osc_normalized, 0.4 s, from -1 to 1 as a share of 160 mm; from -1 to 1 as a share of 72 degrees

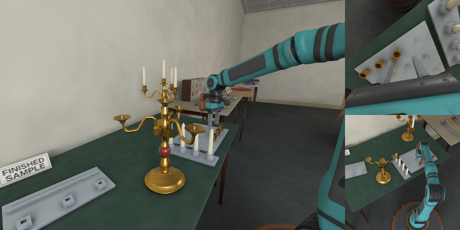R 598 -79 123, 0 1 -100, -7 100 1, 52. Base. Camera 67 605 411, 77 -58 -28, -60 -80 1

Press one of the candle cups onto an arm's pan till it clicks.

[0.009, -0.072, -0.090, -0.001, 0.002, -0.027, 0.05, 0.000, 0.000, 0.000]
